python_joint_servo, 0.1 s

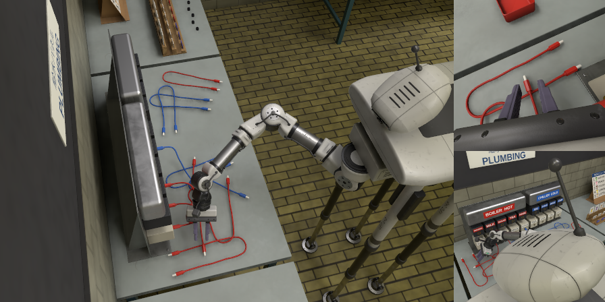R joints 55 102 -107 91 -43 48 -63, 817 23 74, 16 61 -77, 97 -23 2, 30. Torso joints 660. Base. Camera 939 706 1640, -17 -55 -82, -97 25 3
arm.servo_j([0.966, 1.772, -1.860, 1.594, -0.751, 0.841, -1.095])
arm.gripper.move(0.030)
torso.move(0.660)
base.move(0.000, 0.000, 0.000)

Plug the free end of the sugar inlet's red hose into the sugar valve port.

arm.servo_j([0.952, 1.741, -1.872, 1.574, -0.764, 0.849, -1.127])
